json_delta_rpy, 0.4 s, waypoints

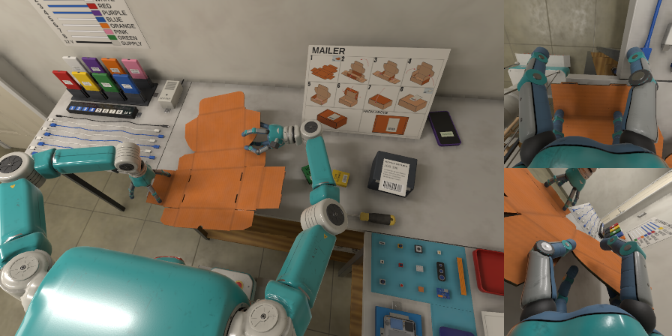R 596 -101 880, -11 98 -15, 98 13 14, 53, tips 0 -32 123, 32 0 123, 0 35 123, -31 0 123. L 415 247 780, -1 13 -99, 68 73 9, 126, tips 0 73 123, 73 0 123, 0 -71 124, -75 0 122. Base. Camera 93 -316 1653, 44 20 -87, 20 -97 -13

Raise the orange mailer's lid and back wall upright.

{"right": {"position": {"x": -18.5, "y": -0.3, "z": 8.9}, "rotation": {"roll": 1.1, "pitch": -8.9, "yaw": 3.8}, "grip": 0.30, "thumb": {"thumb_x": 0.0, "thumb_y": -0.1, "thumb_z": 0.3}, "index": {"index_x": -0.2, "index_y": 0.0, "index_z": 0.3}, "middle": {"middle_x": 0.0, "middle_y": -6.5, "middle_z": 0.0}, "ring": {"ring_x": -0.3, "ring_y": 0.0, "ring_z": 0.1}}, "left": {"position": {"x": -0.2, "y": 2.7, "z": -13.4}, "rotation": {"roll": 2.9, "pitch": -0.7, "yaw": 1.5}, "grip": 0.92, "middle": {"middle_x": 0.0, "middle_y": 4.5, "middle_z": 1.8}, "ring": {"ring_x": 7.8, "ring_y": 0.0, "ring_z": 2.9}}, "base": {"forward": 0.4, "left": 0.0, "turn_left": 0.0}}
